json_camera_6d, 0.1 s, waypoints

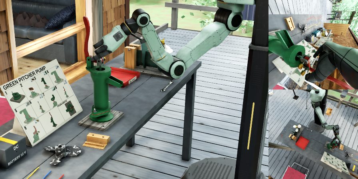R -168 -168 2055, -70 37 61, -40 50 -77, 50, tips 19 9 149, 19 103 150, 8 53 90, -13 48 80. Base. Camera 1761, 1 -92 -38
{"arm": {"position": [-0.168, -0.168, 2.055], "rotation": [0.588, 0.784, 0.199, -0.404, 0.498, -0.768], "gripper": 0.050, "thumb": [0.019, 0.009, 0.149], "index": [0.019, 0.103, 0.150], "middle": [0.008, 0.053, 0.090], "ring": [-0.013, 0.048, 0.080]}, "base": [0.000, 0.000, 0.000]}

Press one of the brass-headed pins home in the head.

{"arm": {"position": [-0.176, -0.156, 2.066], "rotation": [0.591, 0.765, 0.254, -0.389, 0.547, -0.741], "gripper": 0.050, "thumb": [0.019, 0.008, 0.149], "index": [0.019, 0.103, 0.150], "middle": [0.008, 0.053, 0.090], "ring": [-0.013, 0.048, 0.080]}, "base": [-0.001, 0.000, 0.000]}
